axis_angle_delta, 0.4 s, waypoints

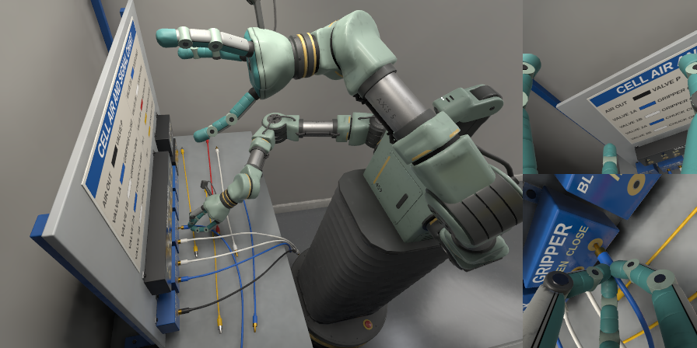R 705 -100 930, 75 7 -65, -65 -7 -76, 1, tips 0 -7 146, 10 3 146, -8 4 147. L 654 41 1536, 98 0 -17, 0 -100 0, 142, tips 0 82 147, 71 -41 147, -71 -41 147. Base. Camera 639 403 1732, -19 -65 -74, -98 20 8

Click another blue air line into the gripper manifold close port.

right position: 0.9 -0.1 0.0; rotation: -0.45 -0.82 -0.36 0.1; gripper: 0.0; thumb: 0.0 0.3 -0.2; index: -0.8 -0.2 -0.4; middle: 0.7 -0.4 -0.4
left position: 0.0 0.0 0.0; rotation: -0.98 0.18 -0.01 0.1
base: 0.0 0.0 0.0
